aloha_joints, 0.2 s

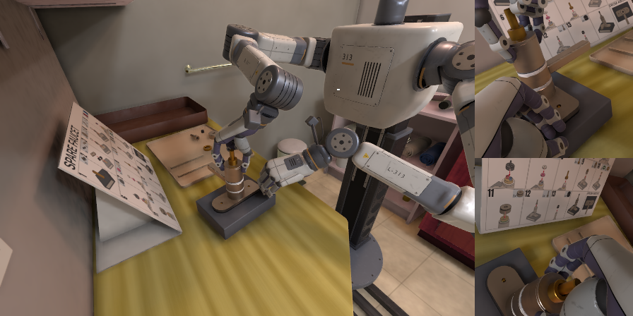R joints 101 3 -103 81 74 -103 128, 576 1 1001, 1 0 -100, 60 -80 1, 38, tips 14 19 124, 24 72 125, 6 73 125, -10 43 56, -22 42 51. L joints 37 39 -58 127 21 -61 68, 479 20 913, 14 -43 -89, -95 21 -25, 5, tips 15 -37 124, 21 -57 125, 4 -57 126, -13 -58 122, -28 -59 109. Torso joints 685. Base. Camera 781 407 1314, -40 -74 -54, -86 51 -6
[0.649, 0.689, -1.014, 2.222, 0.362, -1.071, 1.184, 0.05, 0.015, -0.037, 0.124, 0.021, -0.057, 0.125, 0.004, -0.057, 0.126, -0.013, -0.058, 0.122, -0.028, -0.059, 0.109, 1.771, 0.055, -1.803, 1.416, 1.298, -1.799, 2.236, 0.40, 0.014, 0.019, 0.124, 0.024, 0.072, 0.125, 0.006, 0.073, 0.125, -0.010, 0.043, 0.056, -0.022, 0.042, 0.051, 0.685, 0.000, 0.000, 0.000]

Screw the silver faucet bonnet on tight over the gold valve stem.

[0.641, 0.690, -1.019, 2.202, 0.377, -1.054, 1.182, 0.05, 0.015, -0.037, 0.125, 0.021, -0.057, 0.126, 0.004, -0.057, 0.126, -0.013, -0.060, 0.124, -0.028, -0.059, 0.109, 1.719, -0.085, -1.785, 1.094, 1.460, -2.001, 2.545, 0.25, 0.019, 0.054, 0.113, 0.022, 0.055, 0.120, 0.006, 0.055, 0.119, -0.010, 0.043, 0.056, -0.022, 0.042, 0.051, 0.684, 0.000, 0.000, 0.000]
